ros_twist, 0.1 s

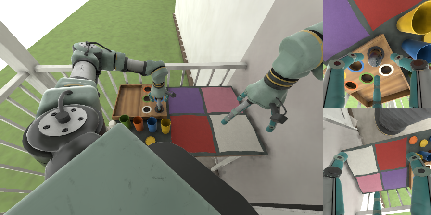R 452 -12 341, 0 0 -100, 0 100 0, 142, tips 0 -82 147, 71 41 147, -71 41 147. L 429 377 117, 1 0 -100, -74 -68 -1, 71, tips 0 43 147, 38 -22 146, -38 -22 146. Base. Head 41 53. Camera 79 50 702, 45 40 -80, 66 -75 0

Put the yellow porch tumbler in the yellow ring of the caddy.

right_twist: {linear: {x: 0.000, y: 0.000, z: 0.000}, angular: {x: 0.00, y: 0.00, z: 0.00}}
right_gripper: {position: 0.142}
right_thumb: {thumb_x: 0.000, thumb_y: 0.000, thumb_z: 0.000}
right_index: {index_x: 0.000, index_y: 0.000, index_z: 0.000}
right_middle: {middle_x: 0.000, middle_y: 0.000, middle_z: 0.000}
left_twist: {linear: {x: -0.076, y: -0.122, z: 0.008}, angular: {x: 0.03, y: -0.05, z: -0.40}}
left_gripper: {position: 0.071}
left_thumb: {thumb_x: 0.000, thumb_y: 0.000, thumb_z: 0.000}
left_index: {index_x: 0.000, index_y: 0.000, index_z: 0.000}
left_middle: {middle_x: 0.000, middle_y: 0.000, middle_z: 0.000}
cmd_vel: {linear: {x: 0.000, y: 0.000}, angular: {z: 0.00}}
head: {pan: 0.00, tilt: 0.00}
